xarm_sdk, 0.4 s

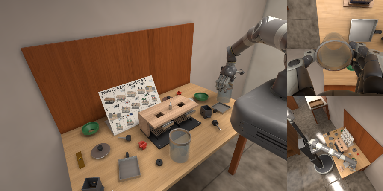R 559 -554 128, 1 0 -100, 1 100 0, 104, tips 0 -67 175, 30 50 178, 0 61 178, -30 54 178. Base. Camera -7 524 678, 76 -44 -48, -53 -84 -8
arm.set_servo_cartesian([559.0, -554.2, 128.0, 179.8, 0.3, 179.5])
arm.set_gripper_position(581)
arm.move_thumb(0.0, -66.5, 175.3)
arm.move_index(30.3, 49.6, 178.0)
arm.move_middle(0.0, 60.9, 178.0)
arm.move_ring(-30.3, 53.6, 178.1)
base.move(0.0, 0.0, 0.0)

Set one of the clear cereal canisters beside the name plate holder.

arm.set_servo_cartesian([558.7, -554.6, 168.7, 179.9, 0.3, 179.5])
arm.set_gripper_position(713)
arm.move_thumb(0.0, -76.6, 175.5)
arm.move_index(30.3, 72.6, 178.0)
arm.move_middle(0.0, 72.0, 178.3)
arm.move_ring(-30.3, 72.6, 178.1)
